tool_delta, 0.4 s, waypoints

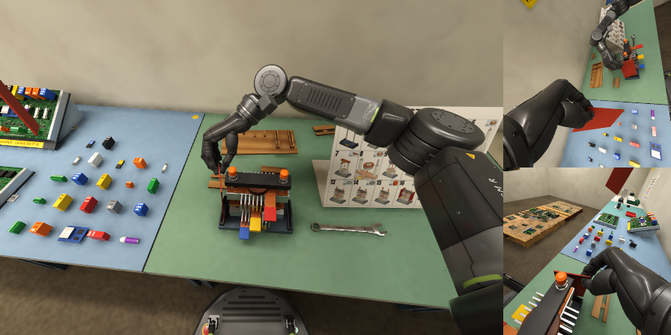R -77 378 291, -10 88 -47, -99 -10 1, 0, tips 13 41 124, 21 52 125, 5 55 126, -12 49 122, -28 51 109. L -403 106 302, 0 100 0, -87 0 -50, 0, tips 15 -39 124, 19 -53 126, 4 -50 124, -13 -47 121, -27 -49 109. Base. Head 0 48. Camera 562, 0 79 62, 100 0 0

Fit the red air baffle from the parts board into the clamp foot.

R496499502495492531500t504525489i499486494m499490495r500500500l500500500 L500500500500500500500t501476490i500521491m501505498r501502499l500499500 B500500500 E501500
